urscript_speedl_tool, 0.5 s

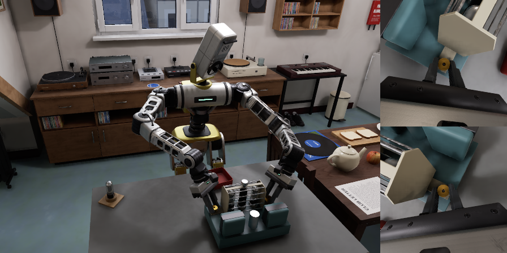R 102 779 809, 39 86 -31, -62 0 -79, 23. L 331 780 868, -42 87 -26, -53 0 85, 23. Base. Camera 856, 1 47 88, 100 -1 0

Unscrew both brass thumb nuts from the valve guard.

speedl(in_tool([0.000, 0.005, 0.002, 0.62, -0.02, -1.07]), a=5) # right
rq_move(255) # right
speedl(in_tool([0.002, 0.002, -0.001, 0.62, 0.00, -1.10]), a=5) # left
rq_move(254) # left
set_base([0.000, 0.000, 0.000])
